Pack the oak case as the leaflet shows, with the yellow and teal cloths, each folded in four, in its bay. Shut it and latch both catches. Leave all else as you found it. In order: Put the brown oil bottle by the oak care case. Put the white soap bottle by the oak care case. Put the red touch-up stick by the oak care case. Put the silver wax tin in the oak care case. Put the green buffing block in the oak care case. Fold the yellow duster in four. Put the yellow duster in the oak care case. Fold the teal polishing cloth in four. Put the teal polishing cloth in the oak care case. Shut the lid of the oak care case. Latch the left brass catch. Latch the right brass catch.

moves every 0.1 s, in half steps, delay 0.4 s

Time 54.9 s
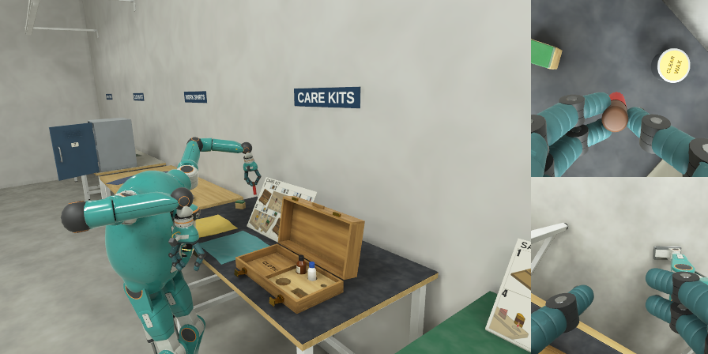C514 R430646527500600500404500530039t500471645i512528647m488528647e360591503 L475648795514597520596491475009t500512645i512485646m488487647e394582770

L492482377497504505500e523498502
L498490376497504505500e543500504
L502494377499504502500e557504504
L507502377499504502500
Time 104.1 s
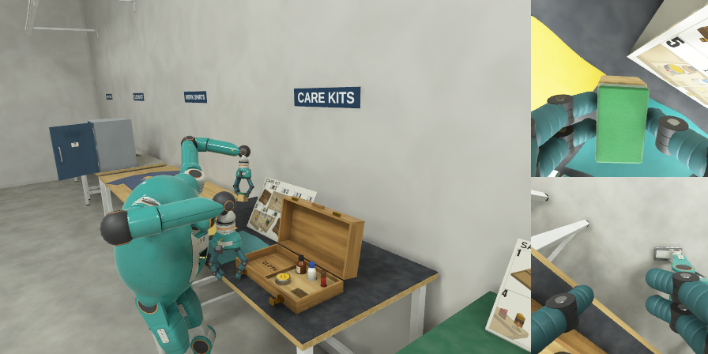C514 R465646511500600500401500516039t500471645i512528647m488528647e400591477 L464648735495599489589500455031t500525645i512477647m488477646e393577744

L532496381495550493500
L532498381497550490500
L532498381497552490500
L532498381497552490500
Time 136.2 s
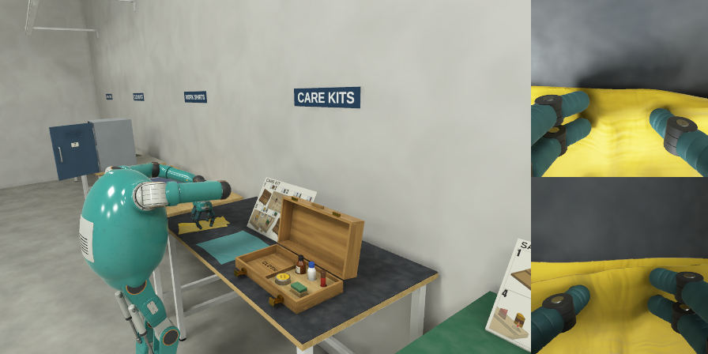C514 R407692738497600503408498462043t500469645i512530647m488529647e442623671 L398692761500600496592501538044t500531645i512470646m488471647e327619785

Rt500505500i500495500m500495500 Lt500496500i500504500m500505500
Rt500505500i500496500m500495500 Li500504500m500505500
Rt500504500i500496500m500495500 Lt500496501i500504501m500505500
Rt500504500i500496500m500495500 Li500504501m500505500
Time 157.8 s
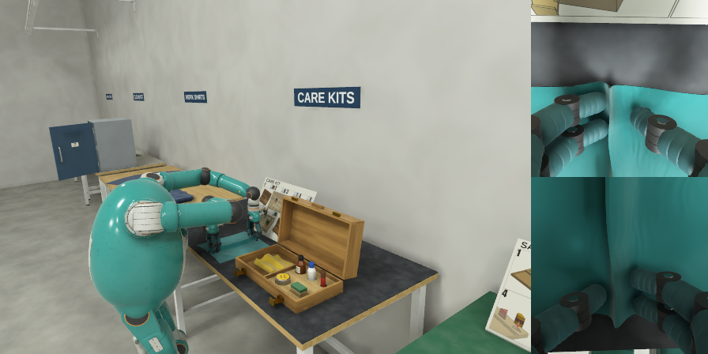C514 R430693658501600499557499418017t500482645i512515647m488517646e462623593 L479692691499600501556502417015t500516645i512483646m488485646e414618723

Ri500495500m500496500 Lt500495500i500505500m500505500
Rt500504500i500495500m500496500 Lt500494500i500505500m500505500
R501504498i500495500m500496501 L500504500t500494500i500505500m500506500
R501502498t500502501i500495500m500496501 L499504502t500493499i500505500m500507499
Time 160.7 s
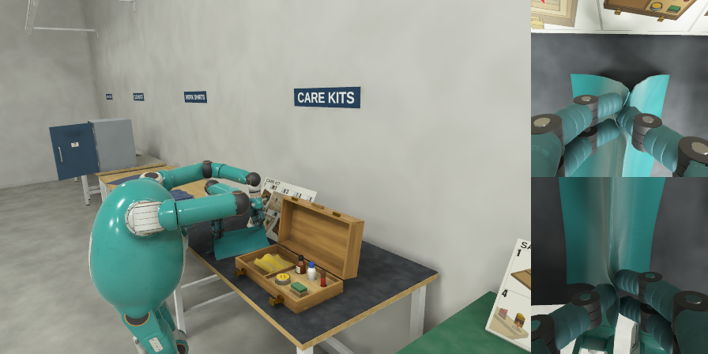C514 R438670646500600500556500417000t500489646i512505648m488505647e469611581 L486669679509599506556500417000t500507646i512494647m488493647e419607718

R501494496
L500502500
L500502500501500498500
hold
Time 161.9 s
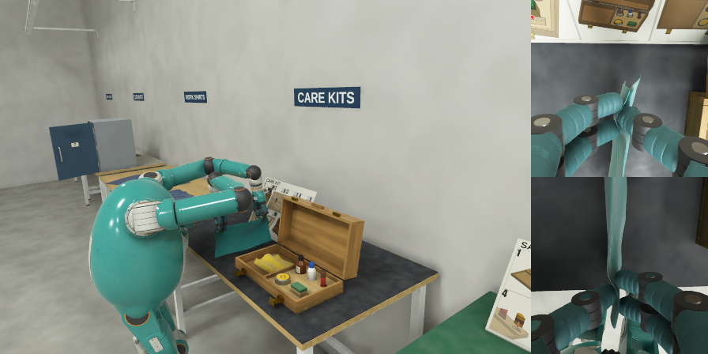C514 R442660640500600500557500418000t500489646i512505648m488505647e473605573 L491659673514599510556500417000t500507646i512494647m488494647e423602713

hold
hold
hold
hold
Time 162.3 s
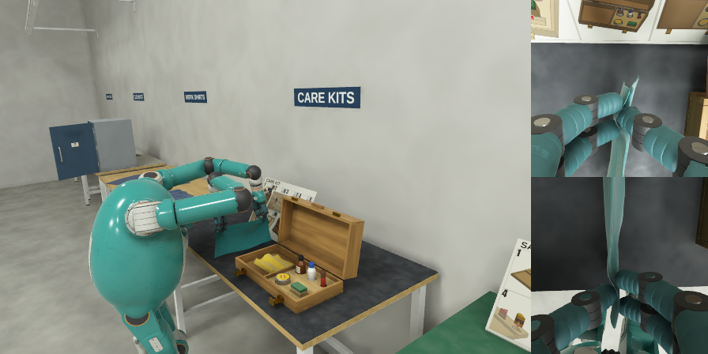C514 R442660640500600500557500418000t500489646i512505648m488505647e473605573 L491659673514599510556500417000t500507646i512494647m488494647e423602713

hold
R487514519498500499500 L487514519496500501500
R474526536497500497500 L475526538494500500500
R463534549495500496500 L466534552492500499500e455510546
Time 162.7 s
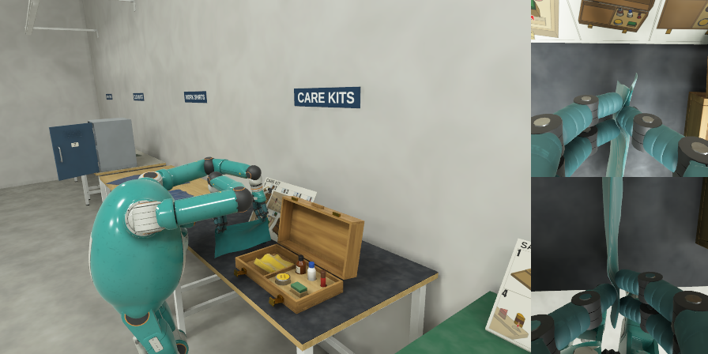C514 R442660640500600500557500418000t500489646i512505648m488505647e473605573 L491659673514599510556500417000t500507646i512494647m488494647e423602713

R462536553493500496500 L464536553492500498500
R463540549492500493500 L464540551490500497500
R465544548492500493500 L467544550489500496500
R465548548490500492500 L467546550487500496500
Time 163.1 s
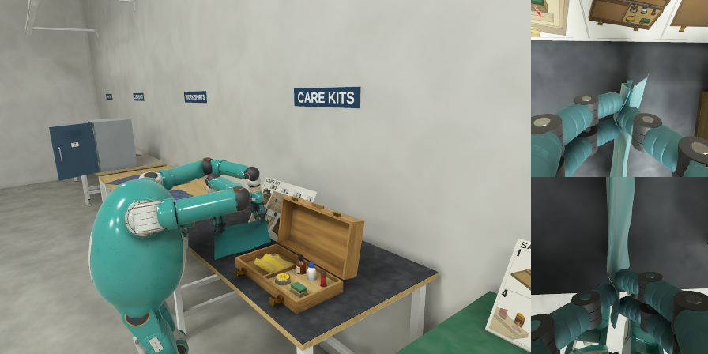C514 R439664645501600498556498418000t500489646i512505648m488505647e471606578 L487662678514599507556498417000t500507646i512494647m488494647e420603717

R465548548490500492500 L467548548487500494500
R464548547489500490500 L465548548487502494500
R464550545489500490500 L468548546487502494500
R466550546489500490500 L468548546485500493500
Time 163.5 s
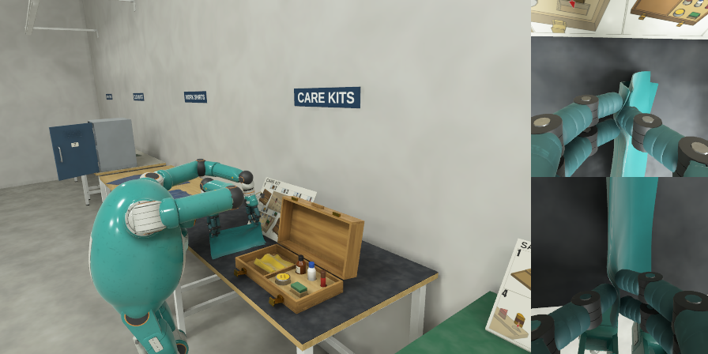C514 R432672656505600492556490418000t500489646i512505648m488505647e463609593 L480671688516599499556490417000t500507646i512494647m488494647e409607727

R469548544490500492500 L469546544485500493500
R470544541490498492500 L472542541487500494500
R474536534492498493500 L477534532491500495500
R483522520 L487520519
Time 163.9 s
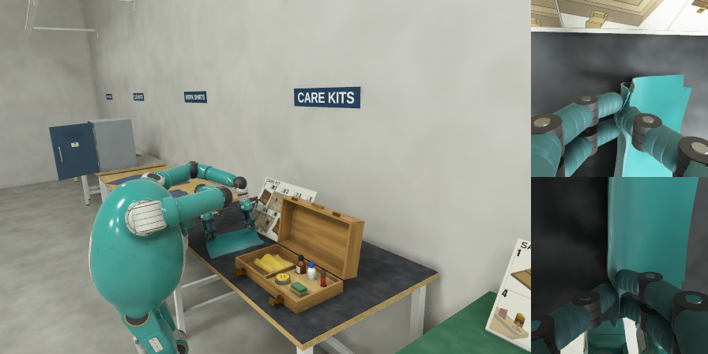C514 R425682665512598482555479419000t500489646i512505648m488505647e450613607 L474681698521597490554480418000t500507646i512494647m488494647e396611735

R494510506501500498500
L502500501500500500500
hold
hold
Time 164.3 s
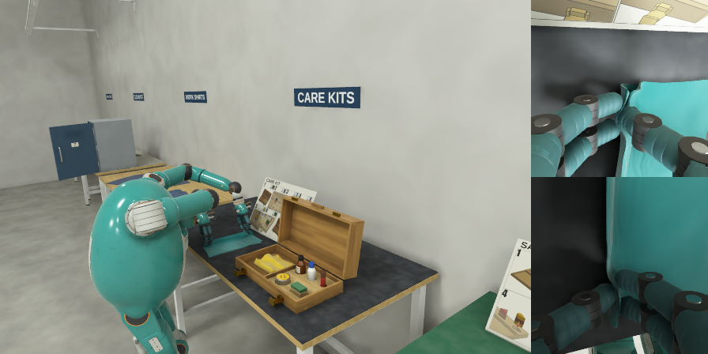C514 R419690673516596475554470421000t500489646i512505648m488505647e435618618 L468690706524595482553471420000t500507646i512494647m488494647e385614739

R497500501t500511495 Lt500488494i500509496
Rt500503497i500499497m500500498 Lt500497497i500501498m500501498
R500498500t500488499i500515499m500516500 Lt500514500i500485500m500485500
Rt500478500i500524499m500521500 Lt500524500i500475500m500475500
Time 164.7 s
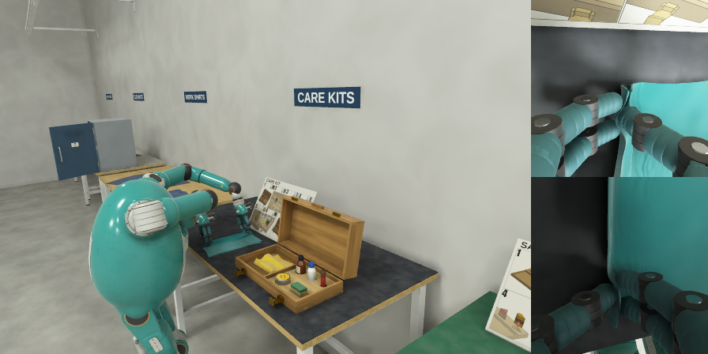C514 R419691673517596476554471421000t500489646i512505648m488505647e433619619 L468690706525595481553471420000t500507646i512494647m488494647e385614739

Rt500476501i500524501m500524501 Lt500527500i500474500m500476500
Rt500485500i500519500m500518500 Lt500517500i500483500m500483500
Rt500493500i500510500
Rt500495501
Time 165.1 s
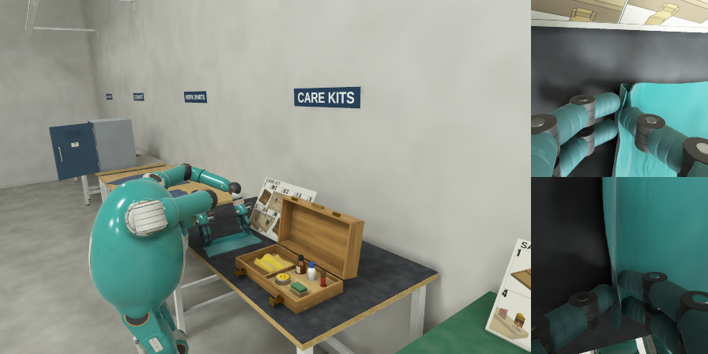C514 R419691673516596476554471421002t500488645i512507646m488508646e433619619 L468690707525595481553471420000t500509645i512492646m488492646e385614739

Rt500496501
Rt500495501
hold
Rt500495501 L500498500
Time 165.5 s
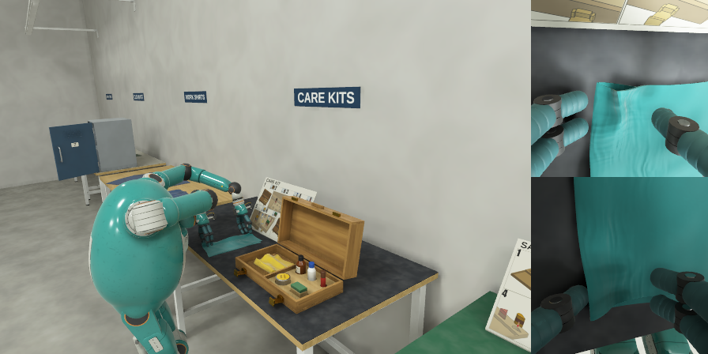C514 R419691673517596476554471421047t500468645i512532647m488532647e433619619 L468690707525595482553471420049t500534646i512468647m488468647e385614739

R500498500t500494501 L500494500
R500480500 L500480500
R503462497500502500500 L499460502
R513452479503508499500t500501500 L494438500499492504500
R526454454504518499500t500503499 L487428496498480508500
R546474424508532501500e595490434 L477434493496464513500
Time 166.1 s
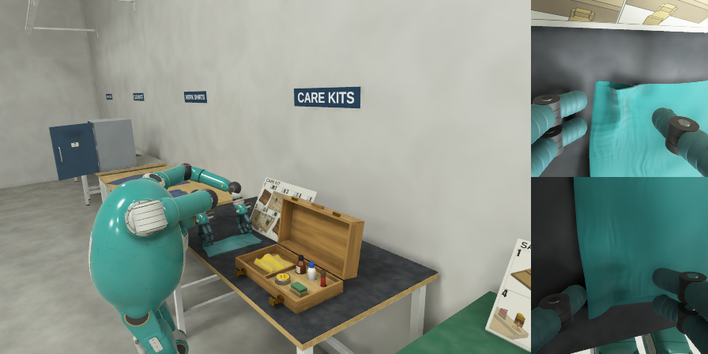C514 R419690673516596476554471421051t500464646i512533647m488533647e433618619 L468689706524595481553471420050t500534646i512467647m488467647e385614739

R560496402510544501500 L468448489494450517500
R568506394512552502500t500501500 L462462488496442520500e487466500
R571500399512558502500 L459466489496440520500
R567486419511562499500 L459470489496440518500
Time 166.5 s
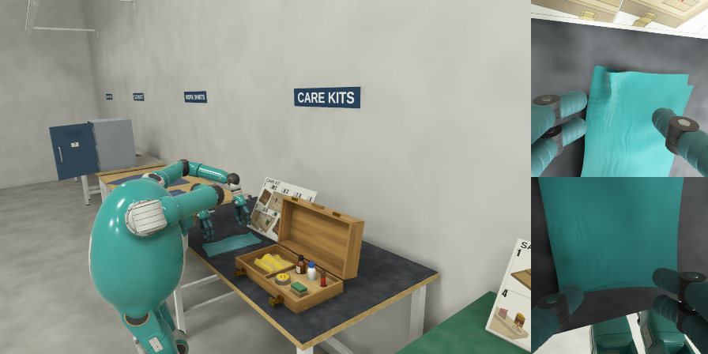C514 R423680667515596477546473416052t500464646i512533647m488533647e441613615 L466675706523596483562472427050t500534646i512467647m488467647e382608739

R559468448511564499500 L459470489498440518500
R548442488511564497500 L461470489499440516500
R543420523511562497500 L461470489501440515500
R547410549511562497500 L459472489501440515500
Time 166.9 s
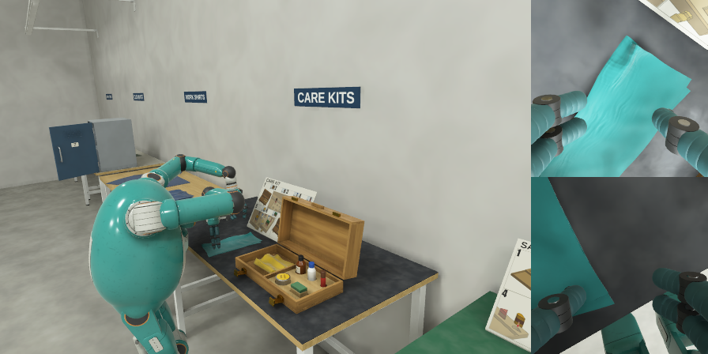C514 R435681647507598482515481403050t500466645i512533647m488533647e464613592 L458668704517598487587479456050t500534646i512467647m488467647e379601740

R552414559510564495500 L459472489502440513500
R565432551509564497500 L461472489504440514500
R578452538511560497500 L463472490504442512500
R577476517511548499500 L471478491503452509500
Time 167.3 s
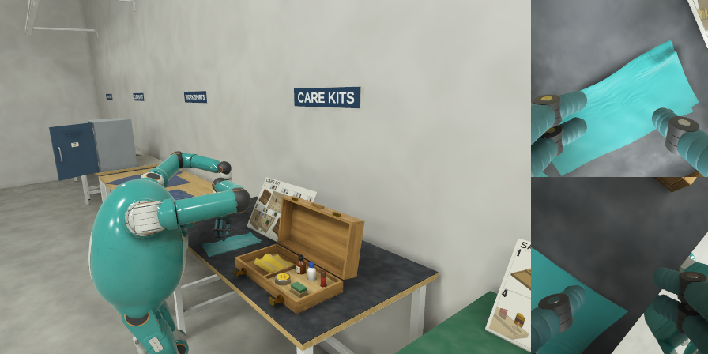C514 R446669643502599489468490406050t500466645i512533647m488533647e470608579 L449661702510599493599490499050t500534646i512467647m488467647e377597739

R561492501508536501500 L479484493504466508500
R535502497504520499500 L489492496503482505500
R511502499
hold
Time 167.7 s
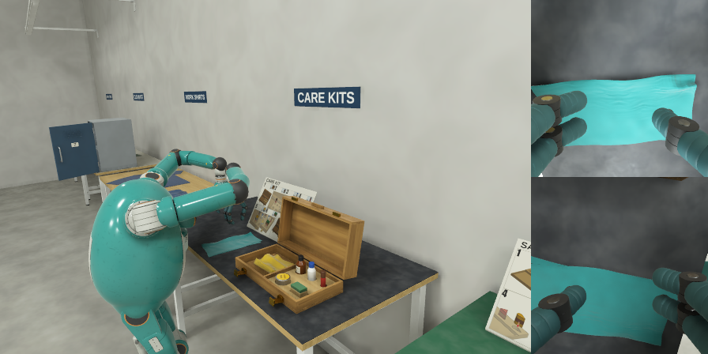C514 R462653654500600497425499434050t500466645i512533647m488533647e469600582 L440654699502600499589498546050t500534646i512467647m488467647e375594739

hold
R492520510499500502500 L504524493498500499500e506502500
R485542520499502502500 L511552487496502499500e517512499
R475562530501502503500 L517578480496504499500
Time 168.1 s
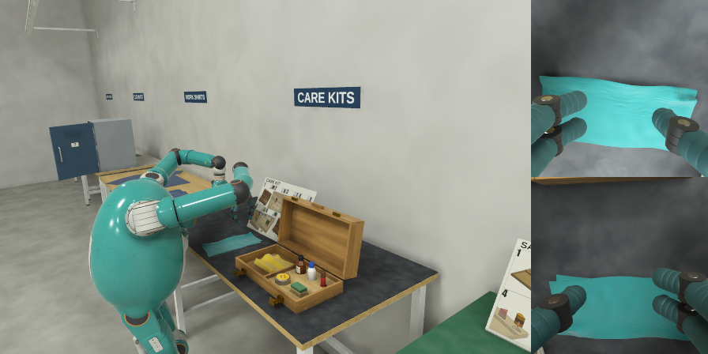C514 R469653653500600500417500444050t500466645i512533647m488533647e470600579 L438653699500600500583500556050t500534646i512467647m488467647e375593739

R471570537502504501500 L521590475496506499500
R468582540501504503500 L520600471496506499500
R468580540501504503500 L519598473496504499500
R468580540501504503500 L513586481496502499500
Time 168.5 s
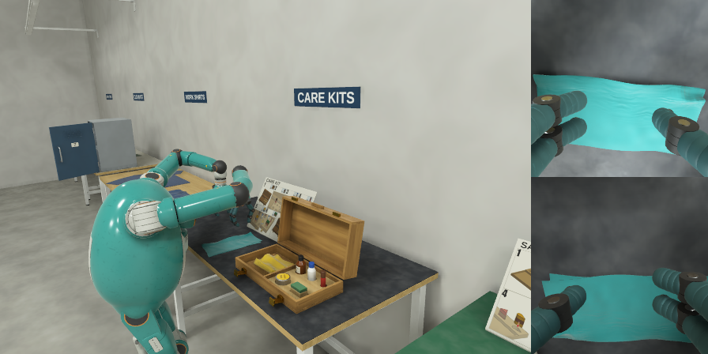C514 R467659656499600500417499445050t500466645i512533647m488533647e469603581 L439660697500600499583501555050t500534646i512467647m488467647e376594739

R471578537501504503500 L508574490498502499500
R479570525 L503554497
R490560511 L501534498
R499544504 L498516499
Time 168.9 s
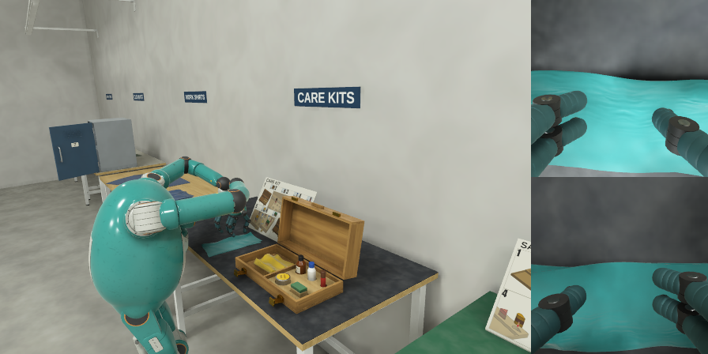C514 R461674664498600501415498447050t500466645i512533647m488533647e465612589 L443679692500600497585502552050t500534646i512467647m488467647e385604738

R500530500502500501500
R500514500 L500500500
hold
hold
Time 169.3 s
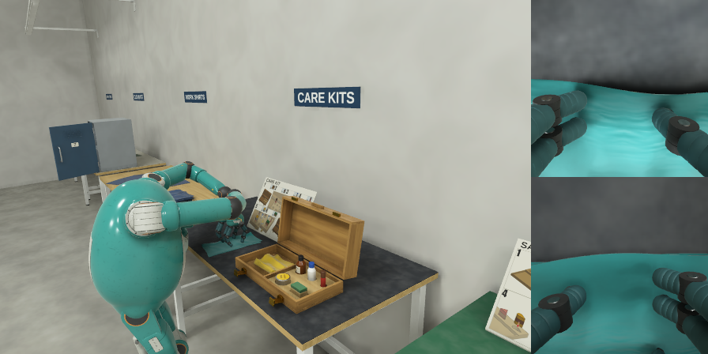C514 R456690670497600501414498448050t500466645i512533647m488533647e461620595 L444692690500600496586502552050t500534646i512467647m488467647e388611738

hold
hold
L500502500
L502506501
hold
Lt500501500
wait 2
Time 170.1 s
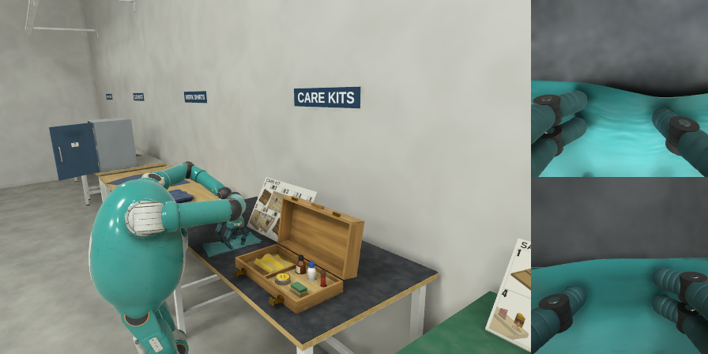C514 R456693670497600502414498448050t500466645i512533646m488533647e460622595 L444692690501600496586501552049t500534646i512467647m488467647e388612738

Rt500505500i500495500m500495500 L500506500t500495500i500505500m500505500
hold
Li500505500m500505500
Rt500505500i500495500m500495500 Lt500495500i500505500m500506500
Rm500495500 Lt500495500i500505500m500506500
Rt500504500i500496500m500495500 Li500505500m500506500
Rt500504500i500496500m500495500 Lt500495500i500505500m500506500
Rt500504500i500496500m500495500 Lt500496500i500505500m500506500
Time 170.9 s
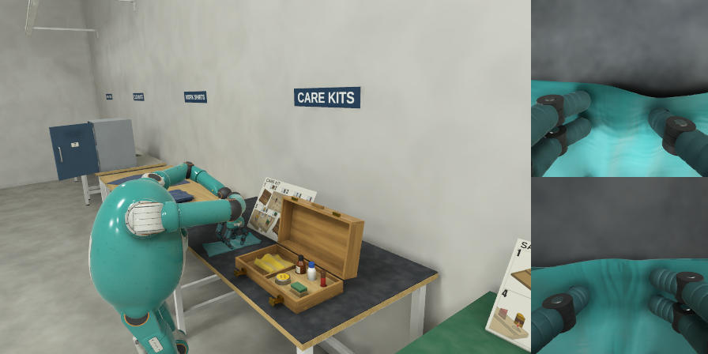C514 R456693670497600502414498448043t500469645i512530646m488529647e460622595 L444692690501600496586501552043t500530645i512470647m488471647e388612738

Rt500504500i500496500m500495500 Lt500496500i500505500m500506500
Rt500504500i500496500m500495500 Lt500496500i500505500m500506500
Rt500504500m500495500 Lt500496500i500505500m500506499
Rt500504501i500496501m500495500 Lt500496500i500505500m500506499
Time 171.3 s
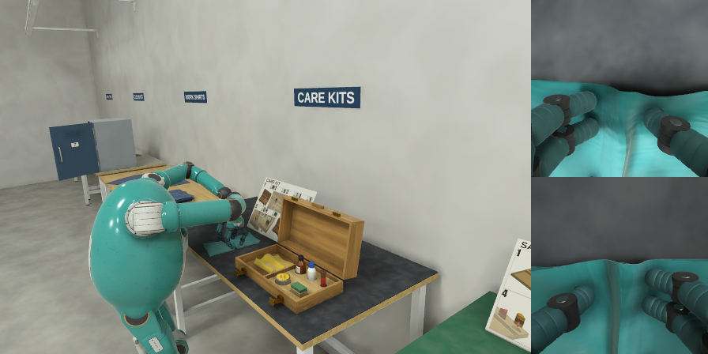C514 R456693670497600502414498448036t500472645i512527646m488525647e460622595 L444692690501600496586501552034t500527645i512474647m488477647e388612738

Rt500504501m500495500 Lt500496500i500505500m500506499
Rt500504501i500496501m500495500 Lt500496500i500505500m500505500
Rt500505500i500496500m500495500 Li500504500m500504500
Rt500506500i500495500m500495500 Lt500496500i500504500m500504500
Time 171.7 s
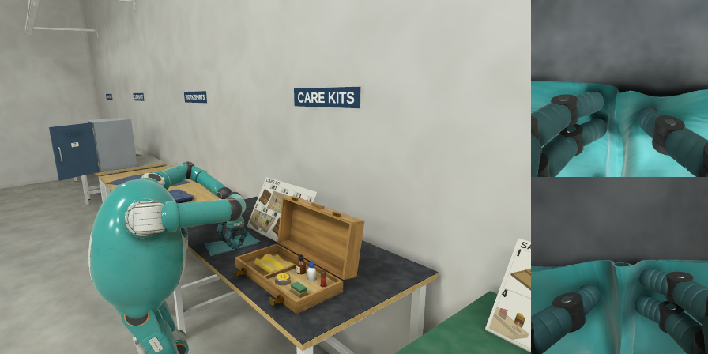C514 R456693670497600502414498448026t500477645i512523646m488519647e460622595 L444692690501600496586501552023t500522645i512480646m488484647e388612738

Rt500506500i500495500m500495500 Li500505500m500505500
Rt500505500m500494500 Lt500496500
Rt500506500i500495500m500494500 Lt500496500i500505500m500504500
R501506498t500506499i500495500m500493499 L499504502t500496500i500505500m500505500
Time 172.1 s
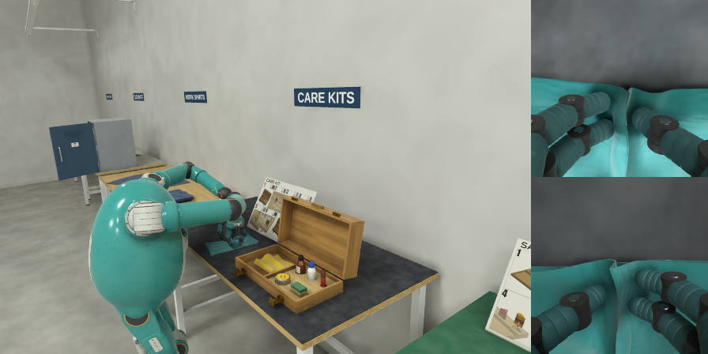C514 R456692670497600502414498448017t500482646i512519646m488513647e460622595 L444692690501600496586501552014t500518645i512485646m488489646e388612738

Rt500506499i500495500m500493499 Lt500495500i500505500m500505500
R503504499t500506500i500495500m500493499 Lt500495500i500506500m500505500
R503502499t500501500i500495500m500493499 L499502502t500494500i500506500
Ri500495500m500497499 L499502502t500498499i500502499m500502499
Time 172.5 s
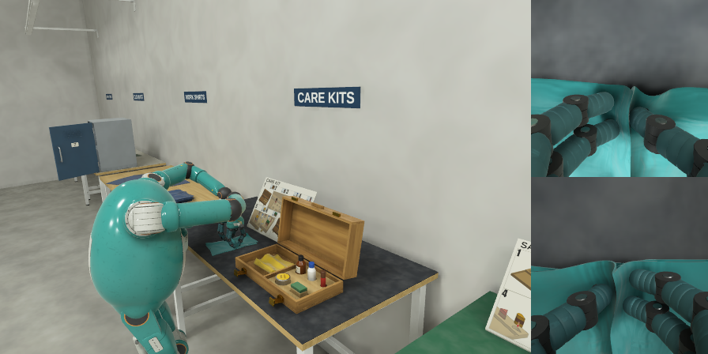C514 R456692670497600502414498448009t500486646i512515647m488509648e460622595 L444692690500600496586502552008t500515645i512488647m488494647e388612738

R503500499t500500499i500494500 L501502503t500493497i500505497m500507497
Ri500494500 L501500503t500489495i500509496m500510495
R503496499i500493499 L499496502t500486495i500510496m500512495
R502494501i500493499 L499492502t500487495
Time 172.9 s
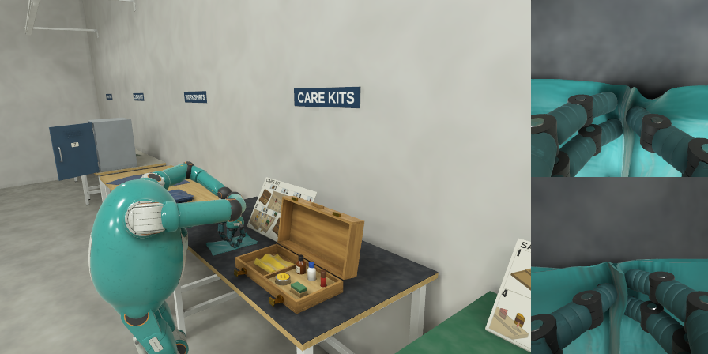C514 R456692670496600502415498448002t500489647i512511647m488506648e460622595 L444692690500600496586502551003t500513646i512491648m488496648e388612738

R500488500t500504498i500497498m500496498 L500488500
R501484498t500508497i500495497m500493497 L500486500e498484499
R501482498t500513495i500493496m500490496 L499482502
R501482498t500513494i500491496m500489495 L499482502
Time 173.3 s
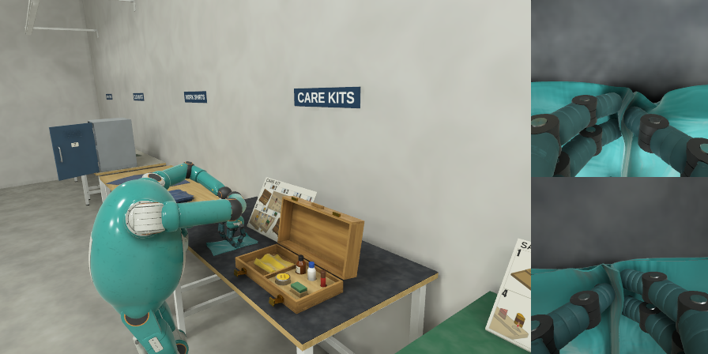C514 R456692670496600502415498448001t500488646i512507648m488505648e461622595 L444691690500600496586502551000t500511646i512494646m488496647e388611738

R501492498 L497492501
hold
hold
R501474498 L499474502
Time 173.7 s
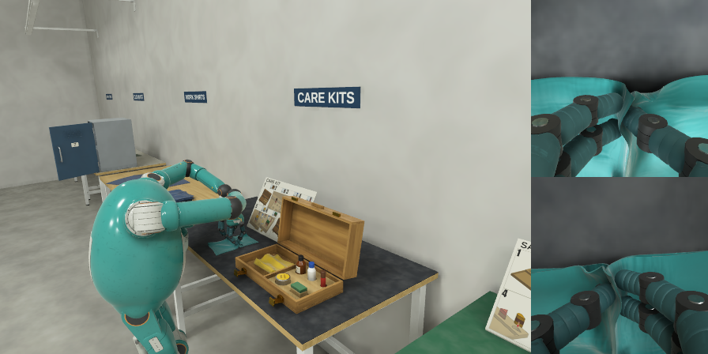C514 R456688670497600502414498448000t500489646i512505647m488505647e461620595 L445688690501600496586501551000t500511646i512495646m488497648e388609738

R501446498 L499444502
R503426497501500498500 L499424502501500498500
R501420496 L497418503
R503412499 L499412504502500501500
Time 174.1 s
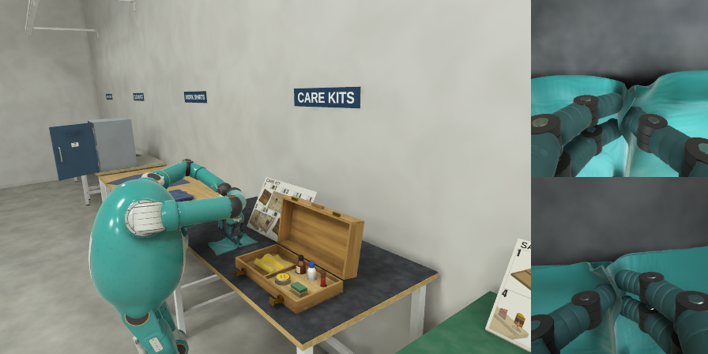C514 R456687670496600502415498448000t500489646i512505647m488504647e461619595 L444687690501600496586502551000t500511646i512495646m488497648e388608738

R503412497 L499412504502500501500
R503412497501502498500 L499410504
R503416497 L498414506
R503426497 L498426506
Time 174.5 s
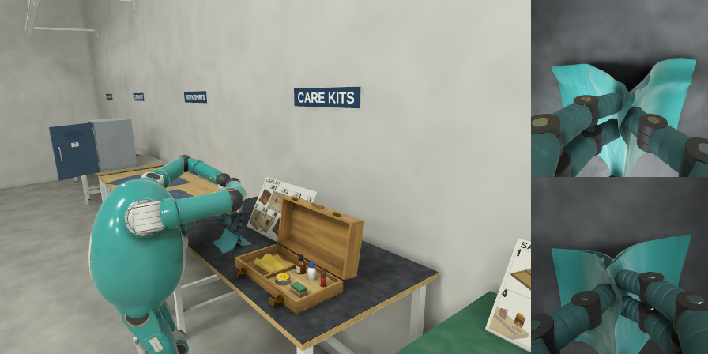C514 R456672670497600503415499448000t500489646i512505647m488504647e462611594 L444672690502600496586501551000t500511646i512495646m488496648e385601738

R503444497498500499500 L499442504502500501500
R504468495 L499466504
hold
hold
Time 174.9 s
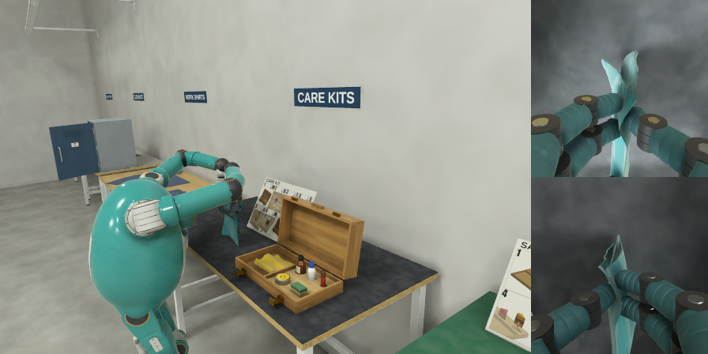C514 R456653670498600504414500448000t500489646i512505647m488504647e462600594 L444652690502600496586500551000t500511646i512495646m488496648e383594737

hold
hold
hold
hold
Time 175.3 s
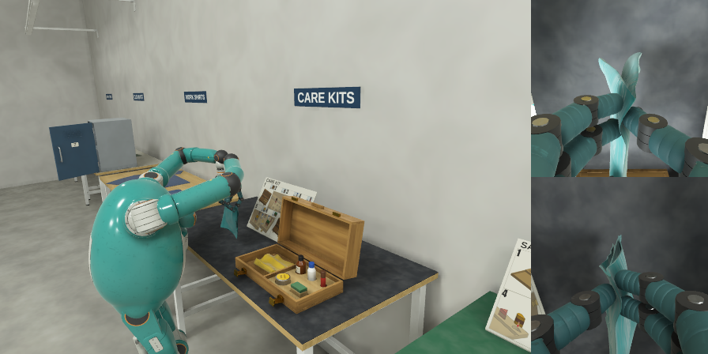C514 R456645670498600503415500448000t500489646i512505647m488504647e461596594 L444644690502600496586500551000t500511646i512495646m488496648e383591737

hold
hold
hold
hold
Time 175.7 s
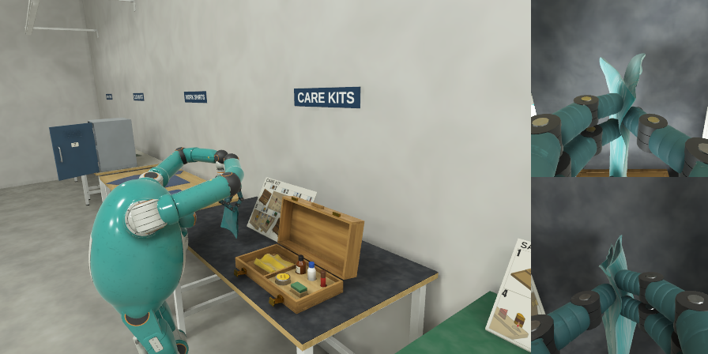C514 R456645670498600503415500448000t500489646i512505647m488504647e461596594 L444644690502600496586500551000t500511646i512495646m488496648e383591737

hold
hold
hold
hold
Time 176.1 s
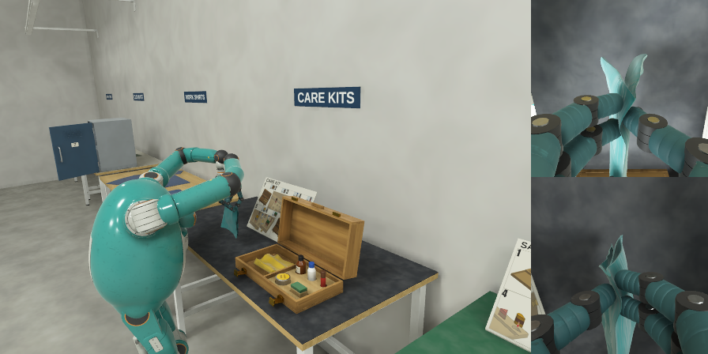C514 R456645670498600503415500448000t500489646i512505647m488504647e461596594 L444644690502600496586500551000t500511646i512495646m488496648e383591737

hold
R506502494 L502502501
R525502476 L518502485500498500500e526496492
R546502456 L537502464e552496483
